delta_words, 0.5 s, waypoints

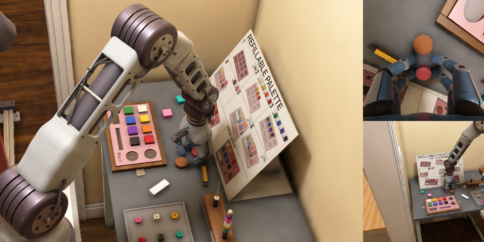R 124 1384 1127, 1 100 0, -67 0 74, 33, tips 19 -25 146, 18 25 147, -18 25 147, -18 -25 147. Base. Camera 1401, 5 74 67, 100 -6 0

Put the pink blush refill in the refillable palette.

R left 8 up 20 near 1 ccw 1 close 7t500501500i500499500m500499500r500502499 B500500500
